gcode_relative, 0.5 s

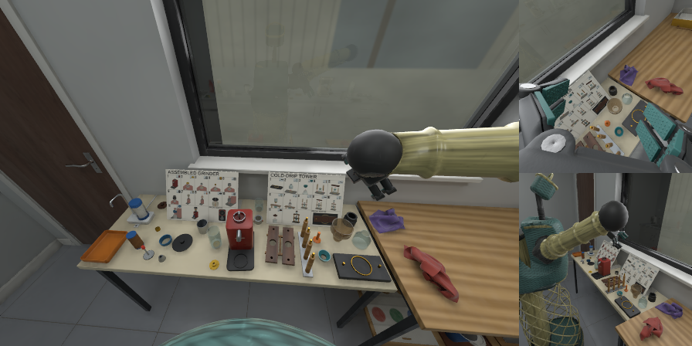R 621 -162 523, 69 -29 -66, -65 -64 -40, 112. Base. Camera 133 25 842, 76 23 -60, 29 -96 0

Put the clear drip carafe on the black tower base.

G91 G1 X60.1 Y-19.4 Z-73.2 A-1.2 B4.6 C8.2 S111.9
